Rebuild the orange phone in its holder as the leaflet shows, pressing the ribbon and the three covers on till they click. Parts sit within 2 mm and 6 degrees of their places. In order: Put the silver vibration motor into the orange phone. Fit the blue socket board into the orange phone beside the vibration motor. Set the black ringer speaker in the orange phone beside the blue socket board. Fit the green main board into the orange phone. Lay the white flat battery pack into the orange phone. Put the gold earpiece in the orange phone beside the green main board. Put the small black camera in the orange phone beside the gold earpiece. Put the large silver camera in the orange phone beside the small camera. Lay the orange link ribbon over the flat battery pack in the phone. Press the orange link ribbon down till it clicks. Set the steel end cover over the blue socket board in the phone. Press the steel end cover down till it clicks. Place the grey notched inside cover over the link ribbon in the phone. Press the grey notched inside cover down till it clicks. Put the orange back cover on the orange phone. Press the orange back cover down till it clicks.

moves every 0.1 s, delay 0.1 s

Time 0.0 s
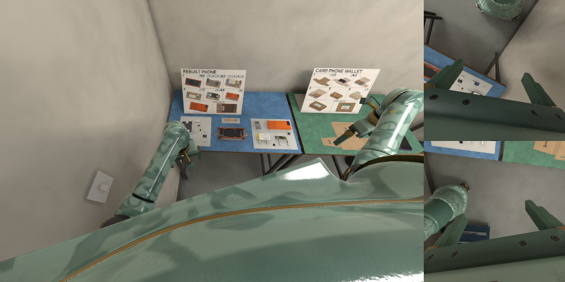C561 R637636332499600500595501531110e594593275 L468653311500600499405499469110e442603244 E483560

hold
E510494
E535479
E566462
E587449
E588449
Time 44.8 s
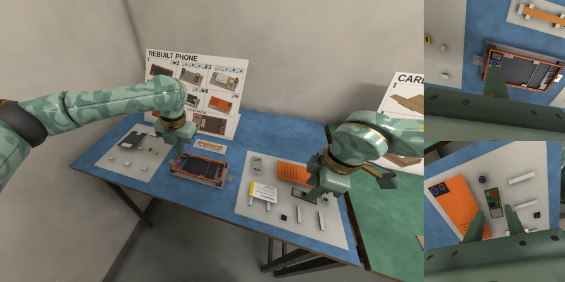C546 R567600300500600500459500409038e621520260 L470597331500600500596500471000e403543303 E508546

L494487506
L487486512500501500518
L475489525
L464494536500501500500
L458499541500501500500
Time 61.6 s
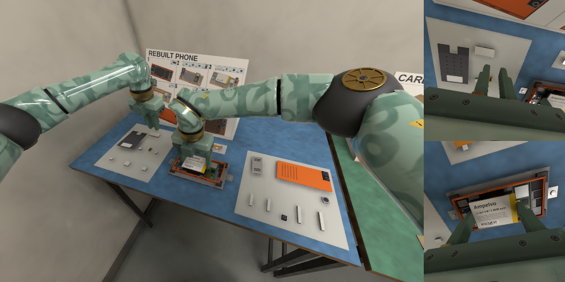C546 R483602324500600500595500468078e545526295 L441594360499600500594500467018e399543301 E508546

hold
R500502499
R500505499
R500505500501500500500
R500503500
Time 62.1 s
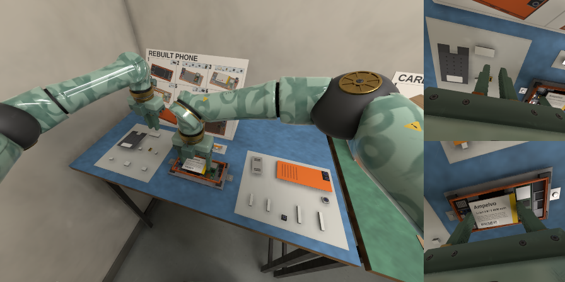C546 R483604324500600500595500469078e545526295 L441594360500600500594500467018e399543301 E508546

R499502499
R500501499
hold
hold
hold
L494503481
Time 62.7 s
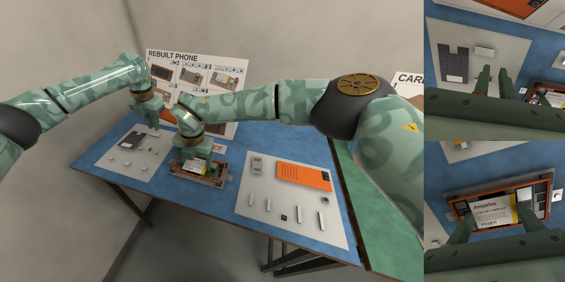C546 R483605324500600501595500469078e545527295 L440594360500600500594500467018e399543301 E508546

R499500500500500500510 L489506464
R499499499500500499506 L487510462
L491513471
R500495500 L496510485
R502490500 L499504494
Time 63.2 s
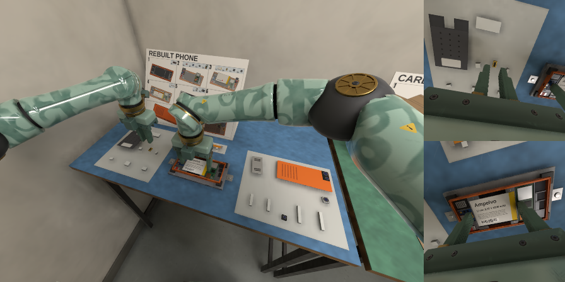C546 R483605324501600501595499469084e544527295 L436599346499600500594501467018e388545293 E508546

R507486495
R516485489500500500460
R530485480500501500460
R543485473500502501468
R550486469
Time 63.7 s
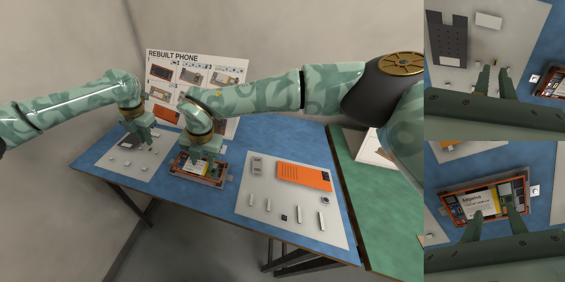C546 R492598319501600501595500468044e553521295 L436599345500600500594500467018e387546292 E508546

R551488467499502500500
R551491467
R551492467499502499500
R552493467
R551494466499502500500
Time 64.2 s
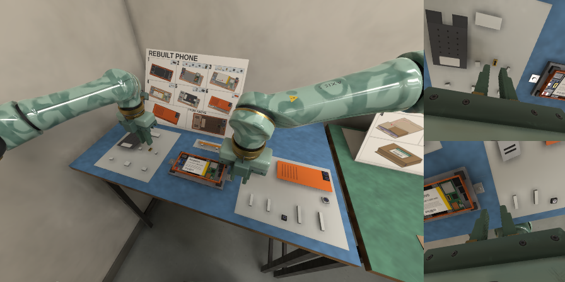C546 R518593303500600501594500465022e581512289 L436599345500600500594500467018e387546292 E508546

R551495466499502500500
R551496467499502499500
R545497471499502499500
R538498475
R528500481
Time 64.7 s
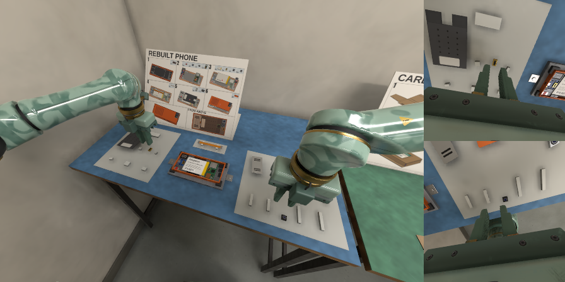C546 R543590287499600501593501462022e607510273 L436599346500600500594500467018e387546292 E508546

R519502487
R510502493
hold
hold
hold
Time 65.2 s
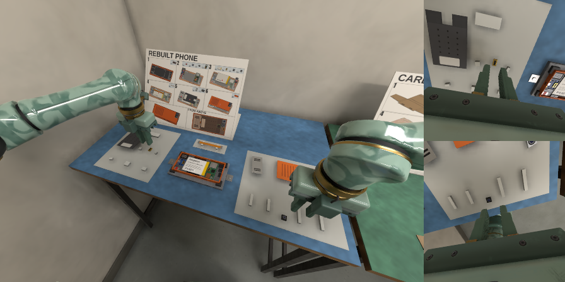C546 R550591283500600500593500462022e615511264 L436599345499600500594500467018e387546292 E508546

L500508499
L500516499
L500519499
L500516500
L500513499
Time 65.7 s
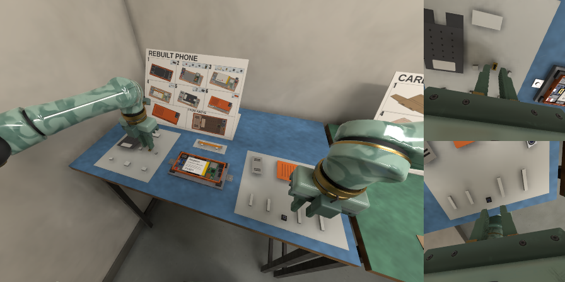C546 R550591283500600500593500462022e615511264 L436605345499600500594500467018e388548292 E508546

L501509499
L500505499
L500501500
hold
L500499500500501500490
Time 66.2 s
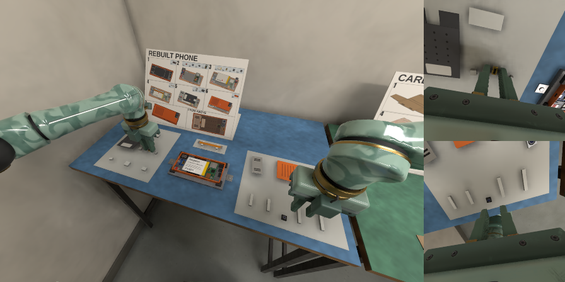C546 R550591283500600500593500462022e615511264 L436609345499600500594500467018e388551292 E508546

hold
hold
hold
L500499499
L500494499500500500497
L502489499500500500507
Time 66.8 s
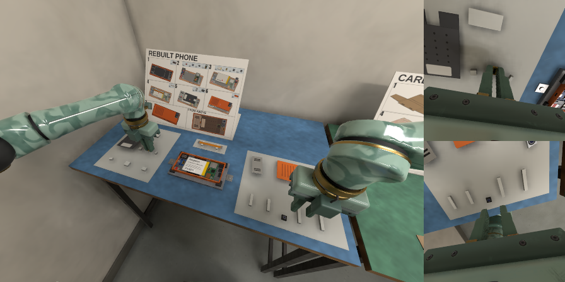C546 R550591283500600500593500462022e615511264 L436609345499600499594500466008e388550292 E508546

L510484496
L520483491500499500500
L533483484
L543486479
L548490477
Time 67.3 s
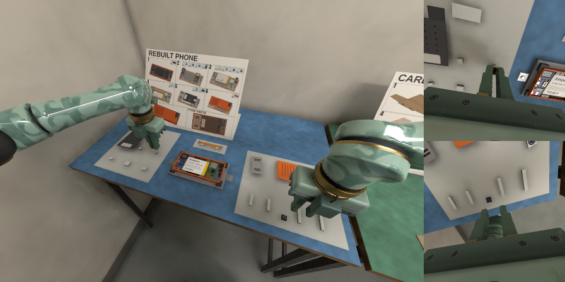C546 R550591283500600500593500462022e615511264 L446601341500600500595500467009e390547294 E508546

L549493478500499500500
L550494477e528492517
L550495477500499500500
L549497477
L550499477
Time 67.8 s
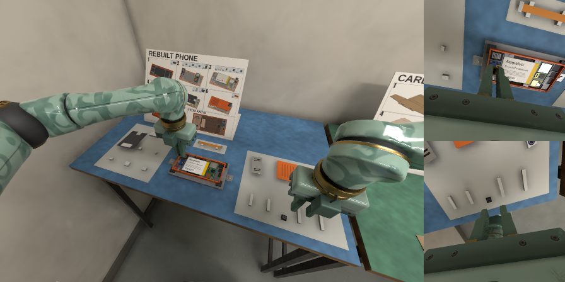C546 R550591283500600500593500462022e615511265 L472598330499600500595501469009e403544303 E508546

L550501477500499499500
L548503478
L543505480500499499500
L536508484
L524510489
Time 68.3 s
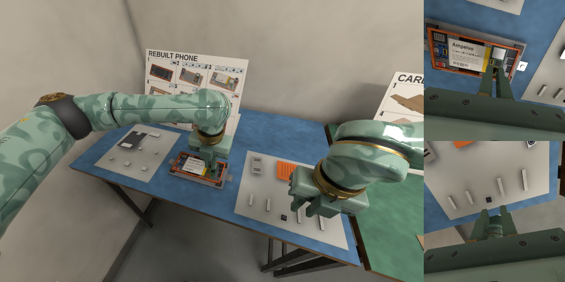C546 R550591283500600500593500462022e615511265 L497599319499600500595501470009e424543309 E508546

L514509493
L506506496
hold
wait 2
L500501500
L500502500
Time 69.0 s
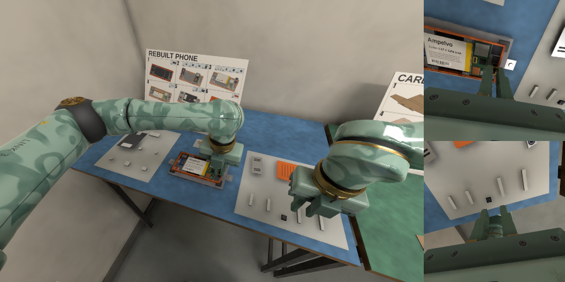C546 R550591283500600500593500462022e615511265 L503603316500600500595500470009e430546310 E508546

L500502499
L500502499
hold
hold
hold
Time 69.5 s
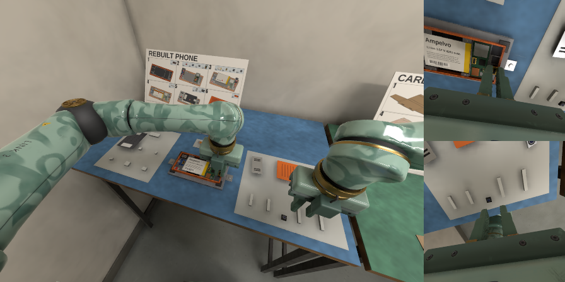C546 R550591283500600500593500462022e615511265 L503604316500600500595500470009e431547310 E508546

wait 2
R494508502
R490517503 L499500500500500501510
R490520503 L499500500499500500506
R494516501 L500499500
R497509500 L500494499500500500500
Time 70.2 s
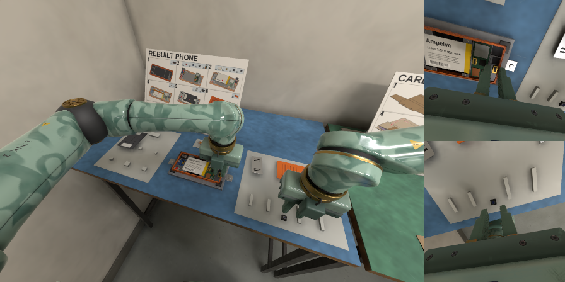C546 R546598284500600500593500462022e612514269 L503604316500600499595500470015e431546310 E508546

L500490500
L498486503500498500500
L494485510500494500505
L488482521500482500500
L483480529500471500500
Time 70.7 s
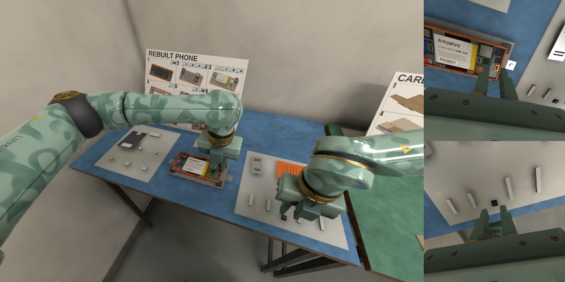C546 R546599284500600500593500462022e611515271 L501598319500600499597500476020e430543310 E508546

L480480534500465500500
L479482536500464501500
L479484537501464501500
L479484538501464500500
L479486537501465500500
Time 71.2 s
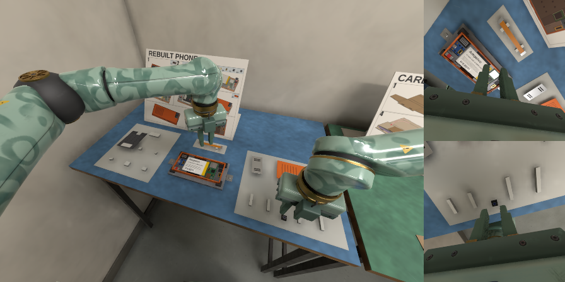C546 R546599284500600500593500462022e611515271 L490589338500600499592501538020e424533310 E508546

L479486537500465500500
L479487537500465501500
L479488537501465501500
L481490534501469500500
L484493528501474500500
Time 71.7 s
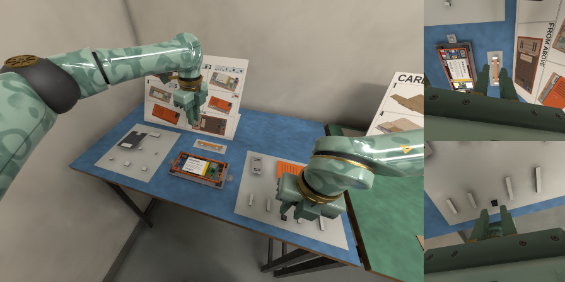C546 R546599284500600500593500462022e611515271 L479582357500600499551501586020e424527309 E508546

L488496521501482501500
L493498513501490501500
L496499506
hold
L500500500500500500500
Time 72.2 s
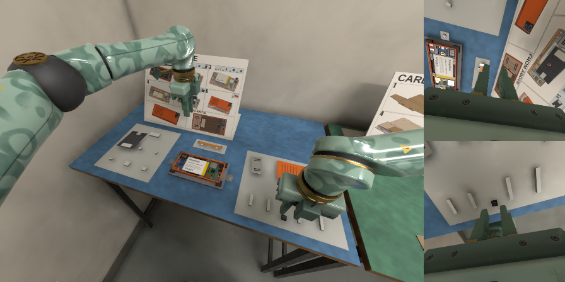C546 R546599284500600500593500462022e611515271 L474581365499600499530501595020e428526310 E508546

hold
hold
R500508499 L500499499
R500516499
R501518500
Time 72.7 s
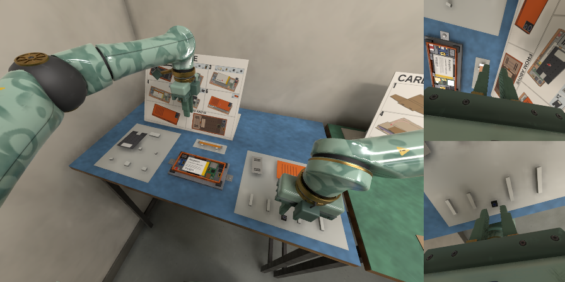C546 R546600284500600500593500462022e611516271 L474581365499600499530501595020e428526310 E508546

R501516500
R500512500500500500500
R500509499
R500505499
R500502499500500500488
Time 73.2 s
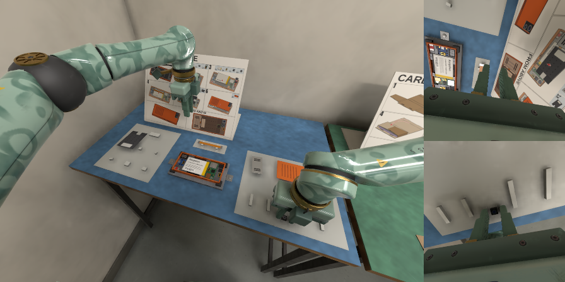C546 R546608284500600500593500462022e610521274 L474581365499600499530501595020e428526310 E508546

hold
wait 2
R500498500
R500494500500500500497
R499489501
R491483506
